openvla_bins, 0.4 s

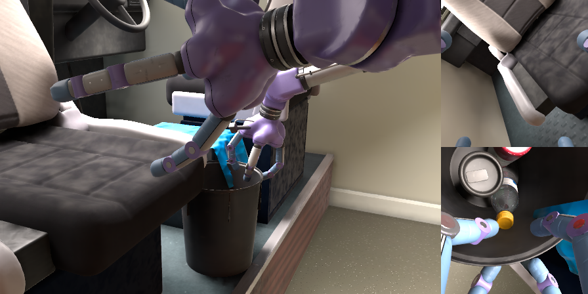R 89 67 1311, -25 86 45, 25 -39 89, 62, tips 0 -41 179, 41 0 179, 0 41 179, -41 0 179. L -97 -81 535, -83 12 55, 52 -23 82, 195, tips 0 110 179, 110 0 179, 0 -110 179, -110 0 179. Camera 713, 1 -95 -30

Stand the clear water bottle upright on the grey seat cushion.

127 152 136 128 128 128 81 128 128 128 128 128 128 128 128 128 128 128 128 128 128 128 128 128 128 255 128 128 128 128 128 128 128 128 128 128 128 128
